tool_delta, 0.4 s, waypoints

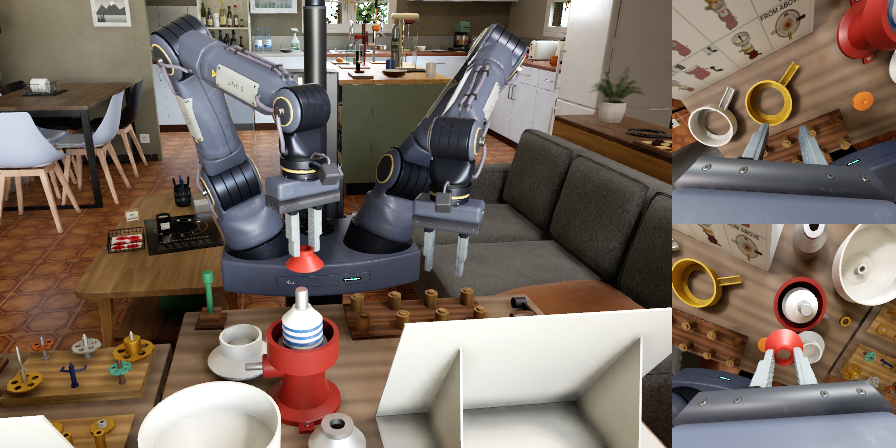R -50 358 830, 0 100 1, -82 1 -57, 27. L 189 412 870, 0 100 0, -92 0 39, 42. Base. Camera 614, 0 36 93, 100 0 0

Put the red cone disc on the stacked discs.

R552538491499500501496 L500499500500500500500 B501500500
